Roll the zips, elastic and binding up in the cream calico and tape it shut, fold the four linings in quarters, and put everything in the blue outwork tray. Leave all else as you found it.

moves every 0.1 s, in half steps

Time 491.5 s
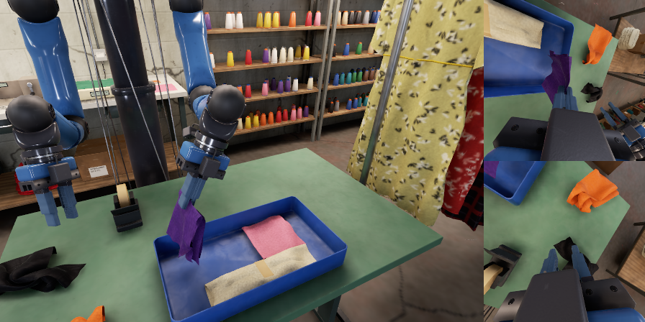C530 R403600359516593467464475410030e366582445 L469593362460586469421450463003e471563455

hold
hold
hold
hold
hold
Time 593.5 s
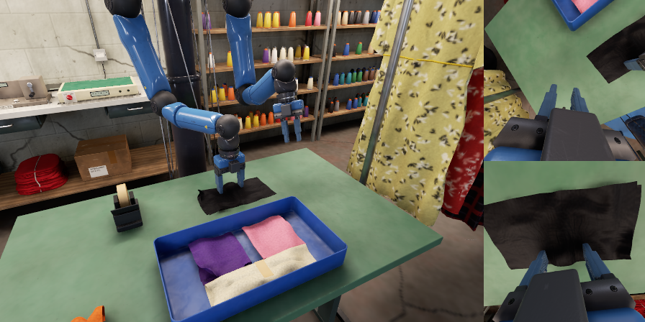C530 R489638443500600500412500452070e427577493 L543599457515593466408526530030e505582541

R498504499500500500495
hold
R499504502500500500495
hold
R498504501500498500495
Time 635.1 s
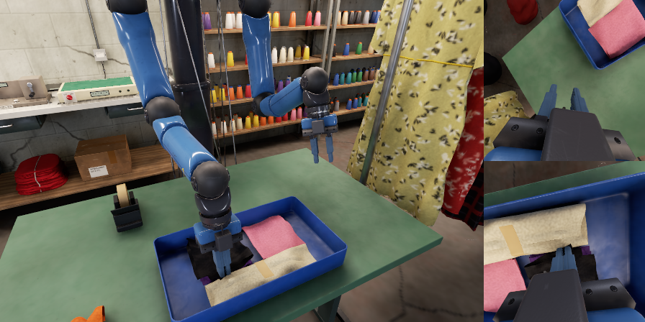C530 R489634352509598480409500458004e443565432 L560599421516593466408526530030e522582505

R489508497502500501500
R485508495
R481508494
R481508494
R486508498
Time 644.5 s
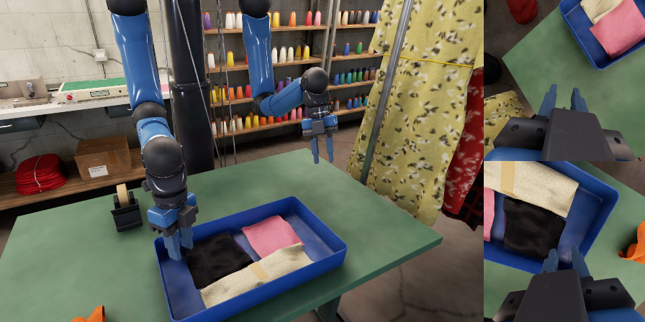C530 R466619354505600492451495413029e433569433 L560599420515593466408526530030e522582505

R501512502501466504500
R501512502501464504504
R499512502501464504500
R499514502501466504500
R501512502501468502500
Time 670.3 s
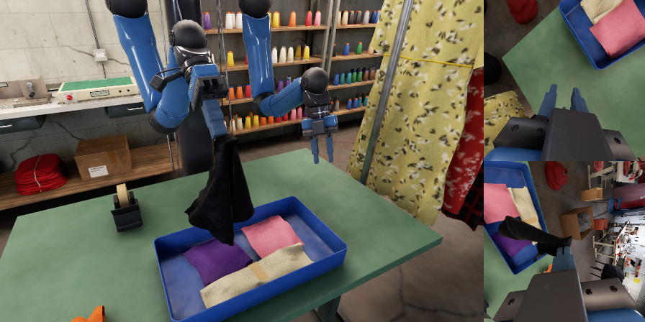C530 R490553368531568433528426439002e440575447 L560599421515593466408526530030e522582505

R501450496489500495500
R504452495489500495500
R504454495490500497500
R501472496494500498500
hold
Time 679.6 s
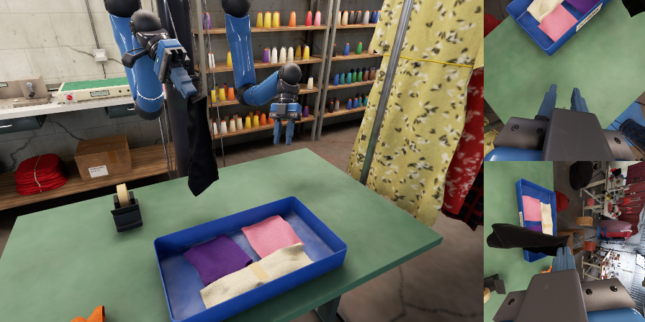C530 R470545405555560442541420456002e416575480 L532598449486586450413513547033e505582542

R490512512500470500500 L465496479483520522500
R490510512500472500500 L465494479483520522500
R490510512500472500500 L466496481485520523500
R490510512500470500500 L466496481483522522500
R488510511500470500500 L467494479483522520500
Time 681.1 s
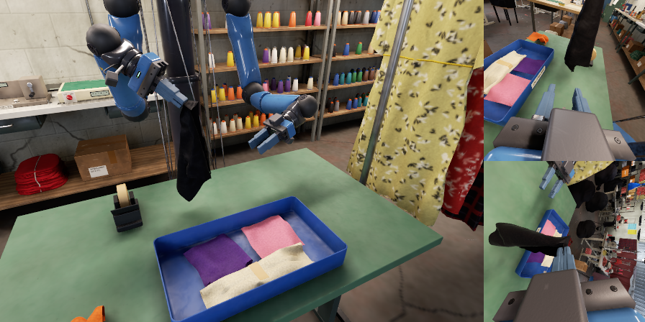C530 R464551412578560482559420486002e406574475 L509595436425540447443500582036e511579534

hold
hold
hold
L499500502
L498500501
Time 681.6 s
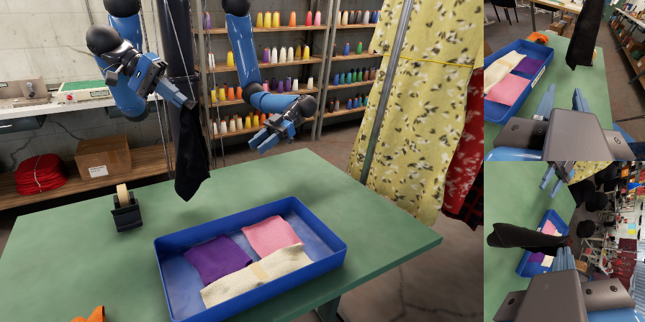C530 R464551412578560482559420486002e406574475 L509595436425540447442500582036e511579534

hold
hold
hold
hold
hold
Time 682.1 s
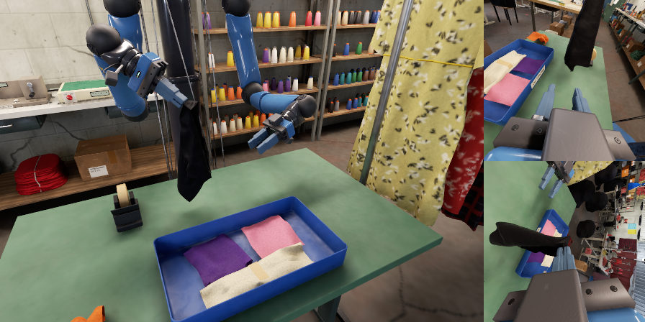C530 R464551412578560482559420486002e406574475 L509595436425540447442500582036e511579535

hold
hold
hold
hold
hold
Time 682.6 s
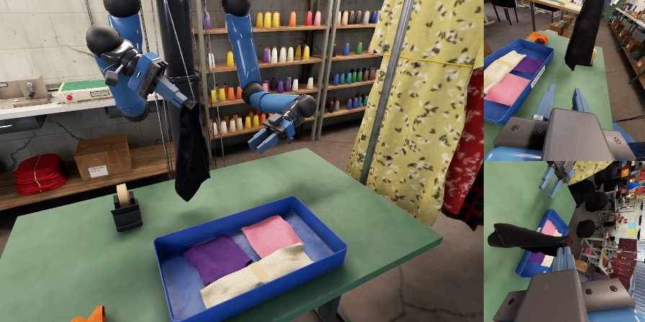C530 R464551412578560482559420486002e406574475 L509595436425540447442500582036e511579535

hold
hold
hold
hold
hold
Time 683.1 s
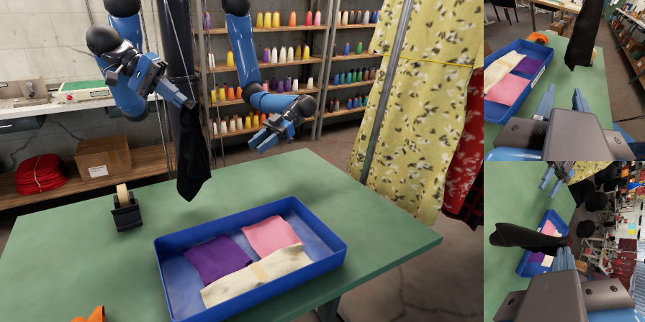C530 R464551412578560482559420486002e406574475 L509595436425540447442500582036e511579535

hold
hold
hold
hold
hold
hold
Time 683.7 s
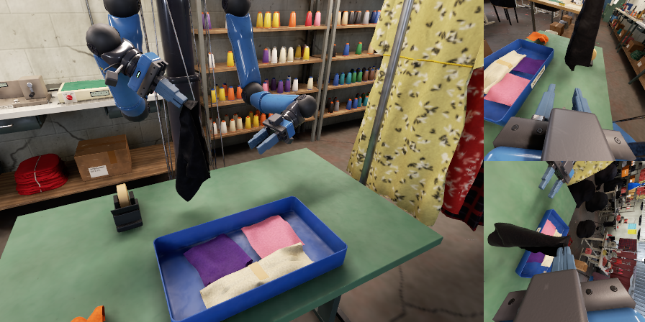C530 R464551412578560482559420486002e406574475 L509595436425540447442500582036e511579535

L488502486500506500500
L476504470500510500500
L472504462499510502500
L471506464499510502500
L471504466499512502500
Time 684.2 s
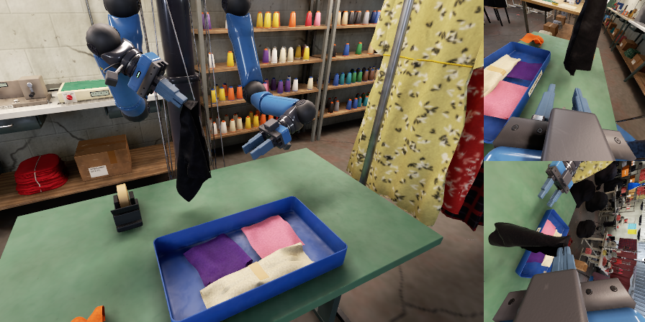C530 R464551412578560482559420486002e406574475 L503596428421539453449499586036e513576527

L473504467498512501500
L473504467498510501500
L473504465499510502503
L473504465500510500500
L474504467500510500500
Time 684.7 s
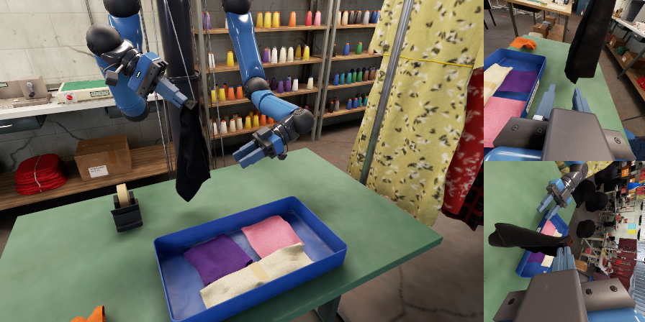C530 R464551412578560482559420486002e406574475 L495598419416538462459500591036e514569515

L483502480
L495500494500502500503
hold
L501498502
hold
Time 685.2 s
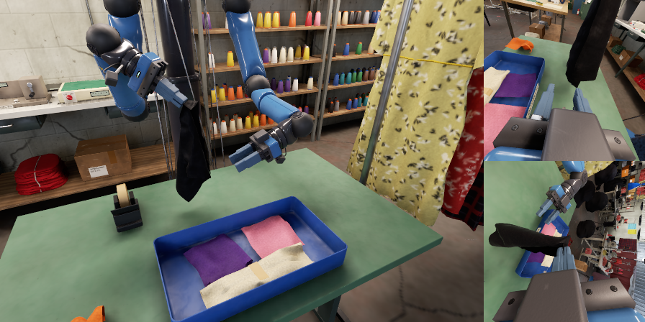C530 R464551412578560482559420486002e406574475 L493598416414537464461500592039e514566511

hold
hold
hold
hold
R498500499511508497500
R499500498525516495500
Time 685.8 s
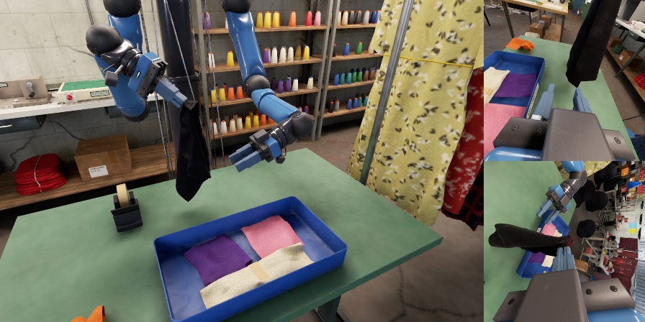C530 R464551412578560482558420482002e406574475 L493598416414537464461500592039e514566511

R497500497528518492500
R497500497528518492500
R497500497527518494500
R497498497527518494500
R498498499528520492500
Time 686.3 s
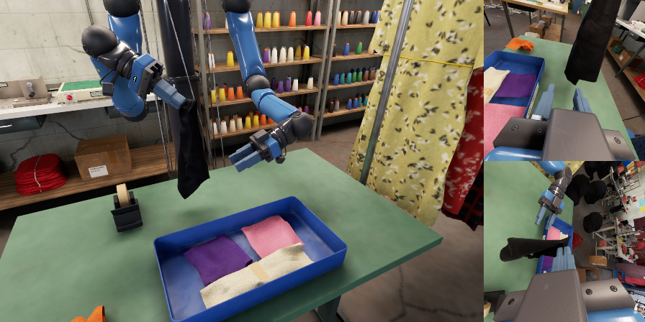C530 R463551411579559484547425452002e405574474 L493598416414537464461500592039e514566511

R499498498528520492500
R497500497527518494500
R497500497527518494500
R497500497528518492500
R497498497530518492500
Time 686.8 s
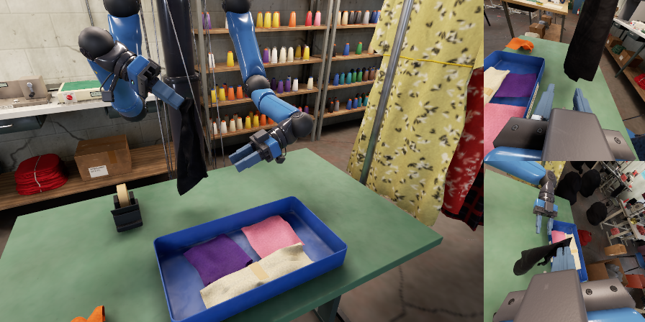C530 R462551410580558485530439427002e405574474 L493598416414537464461500592039e514566511

R497498497529518494500
R497500497526518496500
R499500498526516496500
R499500498527516494500
R497498497527518494500
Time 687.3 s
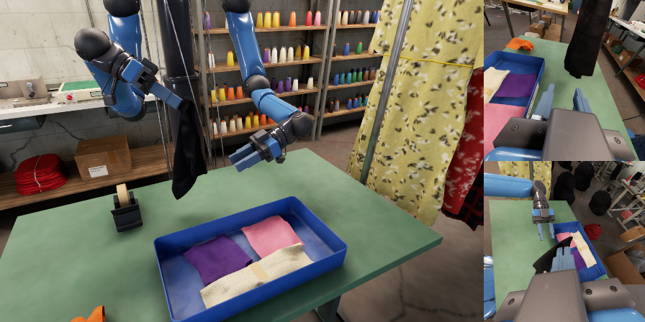C530 R462551409581557487514460409002e404573473 L493598416414537464461500592039e514566511

R496500499527518494500
R496500499527516494500
R497500497529516494500
R497498497528516496500
R497498497526516496500
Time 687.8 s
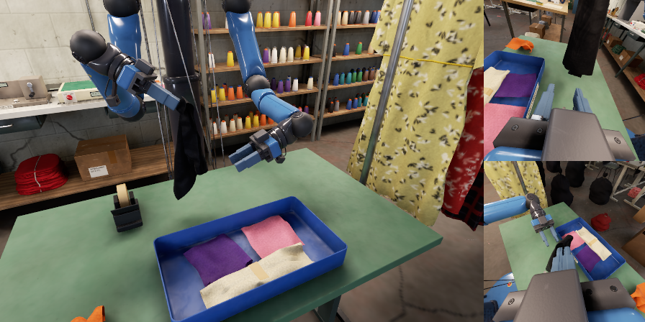C530 R461551408582556489497485401002e403573472 L493598416414537464461500592039e514566511

R499500498527516494500
R499500498525516495500
R498500499516510496500
hold
hold
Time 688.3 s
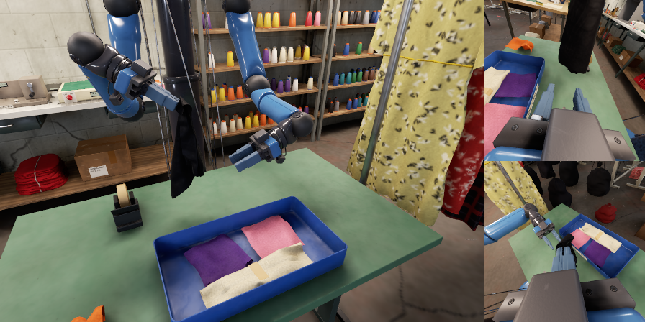C530 R460551407583554490486503401002e403573472 L493598416414537464461500592039e514566511

R500498500
hold
hold
hold
hold
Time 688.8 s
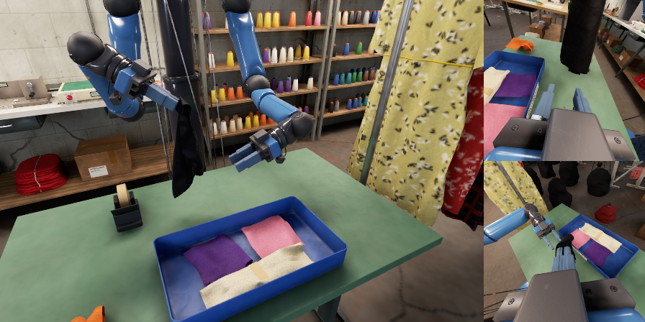C530 R460551407583554490486503401002e403573472 L493598416414537464461500592039e514566511

hold
hold
hold
hold
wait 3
R504504516500494500500 L502498507499510498500
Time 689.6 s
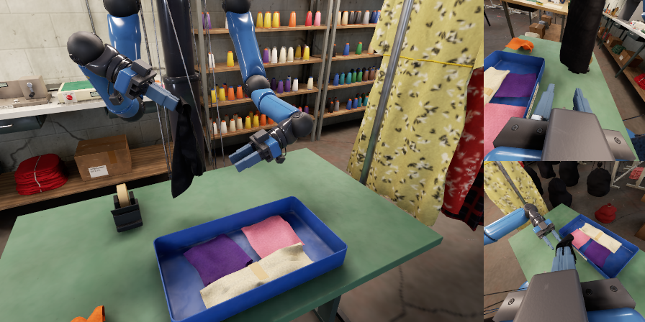C530 R460551407583554490486503401002e403573472 L493598416414537464461500592039e514566511

R508510530500486500500 L504496516500520494500
R508512534498482499500 L507496517500522492500
R509510532498482499500 L507496519500522492500
R509510532500484500500 L507496519500524492500
R507510533500484500500 L505496518502524494500
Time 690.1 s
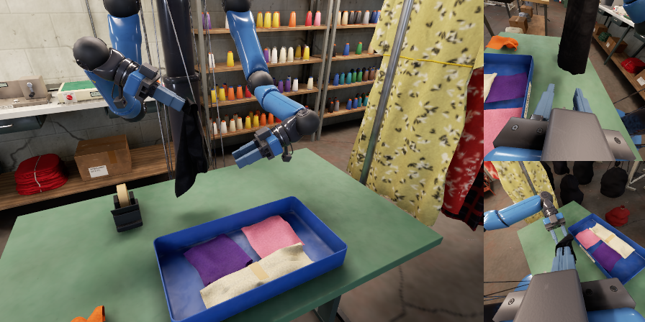C530 R463554416584554502501502400002e403574475 L495597421412543482481502598039e517561505

R507510533500482500500 L505496518502524494500
R507510531500482500500 L507496517500524492500
R509510532500482500500 L507496517500524492500
R509512532498482499500 L507496519500522492500
R507510533498484499500 L507496519500522492500
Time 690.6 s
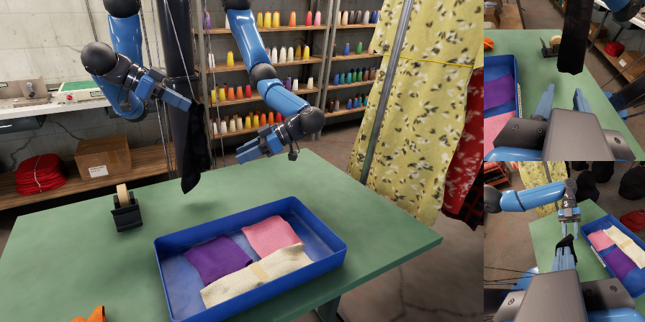C530 R465557425583554515518501402002e404575477 L497596426413549502503501600039e519553498

R507510533500484500500 L509494517500524492500
R507510533499482502500 L509494517502524494500
R508510530498484499500 L507496517502522494500
R505506518 L505498510501514496500
R502502507500496500500
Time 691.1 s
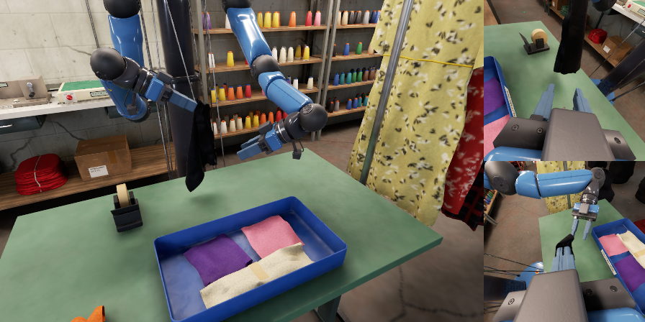C530 R467560432580554525530500405002e405577480 L499595430418554519522500597039e520545492

hold
R500498500500500500500
hold
hold
R498500499
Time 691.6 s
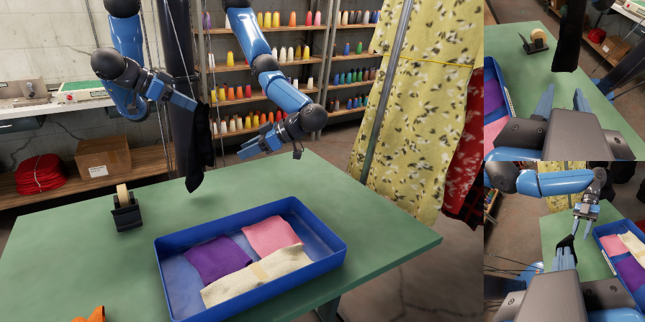C530 R467560432580554526531500405002e405576479 L499595430418554519523500597039e520545491

hold
hold
hold
hold
hold
